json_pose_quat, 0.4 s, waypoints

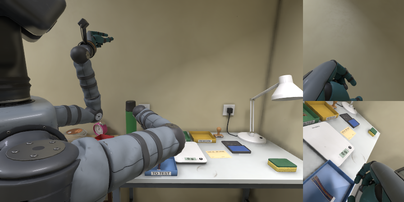R 528 27 105, -1 4 -100, 80 -59 -3, 16, tips 17 25 106, 17 69 108, 6 44 74, -10 40 66, -21 39 60. L 435 297 626, 98 8 20, 17 -87 -47, 14, tips 15 -26 124, 15 -67 126, 6 -44 74, -10 -40 66, -21 -39 60. Camera 54 -381 471, 69 70 -20, 71 -70 0
{"right": {"position": [0.528, 0.027, 0.105], "rotation": [0.020, -0.893, -0.450, -0.007], "gripper": 0.016, "thumb": [0.017, 0.025, 0.106], "index": [0.017, 0.069, 0.108], "middle": [0.006, 0.044, 0.074], "ring": [-0.010, 0.040, 0.066], "little": [-0.021, 0.039, 0.060]}, "left": {"position": [0.435, 0.297, 0.626], "rotation": [0.222, -0.618, 0.130, -0.742], "gripper": 0.014, "thumb": [0.015, -0.026, 0.124], "index": [0.015, -0.067, 0.126], "middle": [0.006, -0.044, 0.074], "ring": [-0.010, -0.040, 0.066], "little": [-0.021, -0.039, 0.060]}}

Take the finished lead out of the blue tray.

{"right": {"position": [0.530, 0.044, 0.078], "rotation": [-0.022, -0.898, -0.439, 0.037], "thumb": [0.018, 0.025, 0.106]}, "left": {"position": [0.437, 0.294, 0.634], "rotation": [0.225, -0.614, 0.138, -0.744], "middle": [0.006, -0.044, 0.075]}}
